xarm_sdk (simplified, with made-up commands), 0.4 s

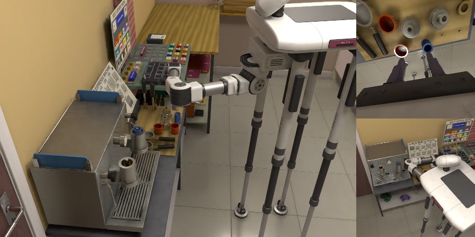R 567 -260 155, 0 1 -100, -25 -97 -1, 51. Base. Camera 782 1364 1211, -12 -81 -57, -99 15 0
arm.set_servo_cartesian([566.7, -259.5, 154.6, -179.6, 0.1, -14.7])
arm.set_gripper_position(396)
base.move(0.0, 0.0, 0.0)

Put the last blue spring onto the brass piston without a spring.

arm.set_servo_cartesian([546.5, -294.8, 115.4, -179.7, -0.1, -14.7])
